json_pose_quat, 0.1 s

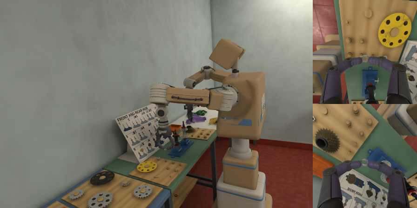R 397 -170 957, 1 0 -100, -57 82 0, 14, tips 0 -16 130, 0 14 131. L 369 275 923, 1 0 -100, 100 7 1, 12, tips 0 15 130, 0 -14 130. Base. Camera -198 1174 1426, 54 -81 -20, -84 -53 -11
{"right": {"position": [0.397, -0.170, 0.957], "rotation": [0.004, -0.298, 0.954, -0.001], "gripper": 0.014, "thumb": [0.000, -0.016, 0.130], "index": [0.000, 0.014, 0.131]}, "left": {"position": [0.369, 0.275, 0.923], "rotation": [0.003, 0.681, 0.732, 0.004], "gripper": 0.012, "thumb": [0.000, 0.015, 0.130], "index": [0.000, -0.014, 0.130]}, "base": [0.000, 0.000, 0.000]}

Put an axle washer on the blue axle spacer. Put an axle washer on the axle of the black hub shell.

{"right": {"position": [0.397, -0.129, 0.994], "rotation": [-0.001, -0.348, 0.938, 0.000], "gripper": 0.000, "thumb": [0.000, -0.011, 0.127], "index": [0.000, 0.006, 0.127]}, "left": {"position": [0.379, 0.227, 0.949], "rotation": [0.004, 0.681, 0.732, 0.001], "gripper": 0.000, "thumb": [0.000, 0.011, 0.128], "index": [0.000, -0.006, 0.127]}}
